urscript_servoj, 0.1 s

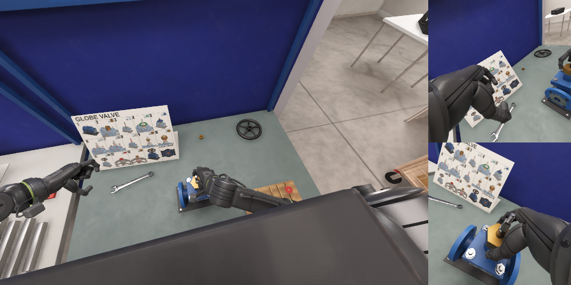R joints 1 26 -58 125 -11 -70 73, 321 6 186, -1 35 -94, 100 -1 -1, 58, tips 12 4 105, 20 74 106, 5 74 106, -8 34 53, -18 33 49. L joints -57 68 37 127 93 -35 -6, 358 304 321, 0 -40 -92, -93 33 -14, 25, tips 13 -13 90, 13 -66 91, 6 -36 62, -8 -33 56, -18 -33 50. Torso joints 942. Base. Head -13 58. Camera 117 -12 797, 51 -12 -85, -23 -97 0
servoj([0.0088, 0.4619, -1.0065, 2.1773, -0.2007, -1.2167, 1.2699]) # right
rq_move(73) # right
set_thumb([0.012, 0.004, 0.105]) # right
set_index([0.020, 0.074, 0.106]) # right
set_middle([0.005, 0.074, 0.106]) # right
set_ring([-0.008, 0.034, 0.053]) # right
set_little([-0.018, 0.033, 0.049]) # right
servoj([-1.0031, 1.1907, 0.6377, 2.2216, 1.6304, -0.6022, -0.1113]) # left
rq_move(174) # left
set_thumb([0.013, -0.013, 0.090]) # left
set_index([0.013, -0.066, 0.091]) # left
set_middle([0.006, -0.036, 0.062]) # left
set_ring([-0.008, -0.033, 0.056]) # left
set_little([-0.018, -0.033, 0.050]) # left
set_torso([0.942])
set_base([0.000, 0.000, 0.0000])
set_head([-0.2309, 1.0136])

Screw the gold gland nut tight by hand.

servoj([0.3237, 0.6573, -1.1406, 2.1120, 0.4263, -0.9198, 0.7707]) # right
rq_move(72) # right
set_thumb([0.013, 0.004, 0.104]) # right
set_index([0.020, 0.075, 0.106]) # right
set_ring([-0.008, 0.034, 0.055]) # right
set_little([-0.018, 0.033, 0.050]) # right
servoj([-1.0025, 1.1917, 0.6370, 2.2199, 1.6326, -0.6022, -0.1132]) # left
set_index([0.013, -0.067, 0.092]) # left
set_little([-0.018, -0.033, 0.049]) # left
set_head([-0.2297, 1.0129])
